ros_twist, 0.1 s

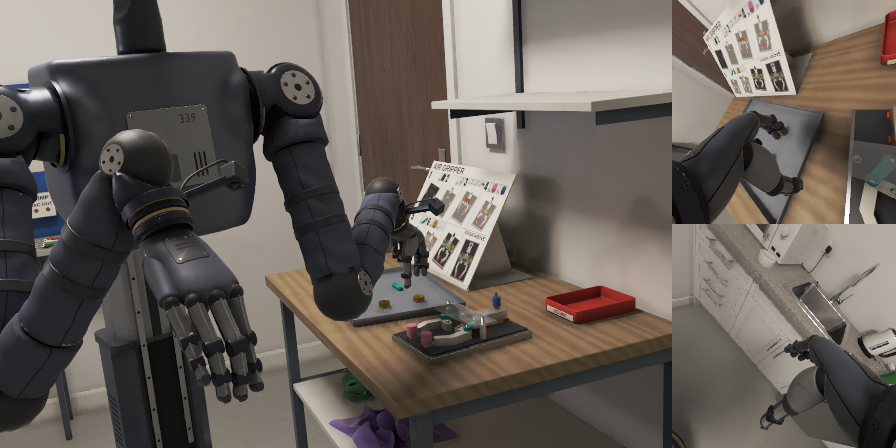R 470 -134 262, 0 0 -100, 100 0 0, 96, tips 15 -12 123, 21 106 124, 4 106 125, -13 107 122, -28 104 102. L 2 552 100, 0 0 -100, 48 -88 0, 71, tips 15 -4 124, 24 -90 126, 6 -90 126, -10 -41 66, -22 -39 60. Base. Camera 1059 -403 524, -79 57 -20, 60 80 -9

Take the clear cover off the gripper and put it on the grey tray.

right_twist: {linear: {x: 0.000, y: 0.000, z: 0.000}, angular: {x: 0.00, y: 0.00, z: 0.00}}
right_gripper: {position: 0.096}
right_thumb: {thumb_x: 0.000, thumb_y: 0.000, thumb_z: 0.000}
right_index: {index_x: 0.000, index_y: 0.000, index_z: 0.000}
right_middle: {middle_x: 0.000, middle_y: 0.000, middle_z: 0.000}
right_ring: {ring_x: 0.000, ring_y: 0.000, ring_z: 0.000}
right_little: {little_x: 0.000, little_y: 0.000, little_z: 0.000}
left_twist: {linear: {x: 0.247, y: -0.001, z: 0.002}, angular: {x: 0.00, y: 0.01, z: -1.51}}
left_gripper: {position: 0.071}
left_thumb: {thumb_x: 0.000, thumb_y: 0.000, thumb_z: 0.000}
left_index: {index_x: 0.000, index_y: 0.000, index_z: 0.000}
left_middle: {middle_x: 0.000, middle_y: 0.000, middle_z: 0.000}
left_ring: {ring_x: 0.000, ring_y: 0.000, ring_z: 0.000}
left_little: {little_x: 0.000, little_y: 0.000, little_z: 0.000}
cmd_vel: {linear: {x: 0.000, y: 0.000}, angular: {z: 0.00}}
